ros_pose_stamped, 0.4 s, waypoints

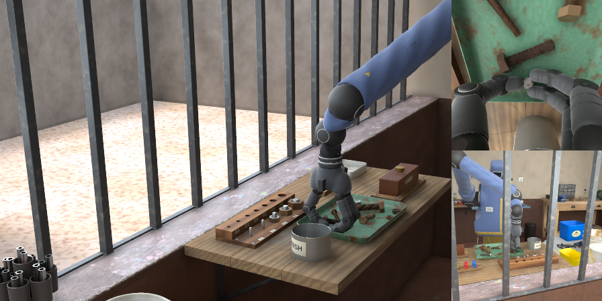R 663 188 7, 0 0 -100, -97 -24 0, 7, tips 0 -16 158, 15 14 160, -15 12 159. Base. Camera -481 1350 684, 78 -57 -27, -60 -80 -4
pose: {position: {x: 0.6631, y: 0.1881, z: 0.0075}, orientation: {x: -0.788, y: 0.615, z: 0.000, w: 0.000}}
gripper: {position: 0.0068}
thumb: {thumb_x: 0.0000, thumb_y: -0.0163, thumb_z: 0.1577}
index: {index_x: 0.0152, index_y: 0.0139, index_z: 0.1597}
middle: {middle_x: -0.0152, middle_y: 0.0121, middle_z: 0.1595}
base: {forward: 0.0000, left: 0.0000, turn_left: 0.000}

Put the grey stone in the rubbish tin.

pose: {position: {x: 0.6591, y: 0.1945, z: 0.0400}, orientation: {x: -0.789, y: 0.615, z: 0.000, w: 0.001}}
gripper: {position: 0.0031}
thumb: {thumb_x: 0.0000, thumb_y: -0.0148, thumb_z: 0.1571}
index: {index_x: 0.0152, index_y: 0.0109, index_z: 0.1587}
middle: {middle_x: -0.0152, middle_y: 0.0108, middle_z: 0.1591}
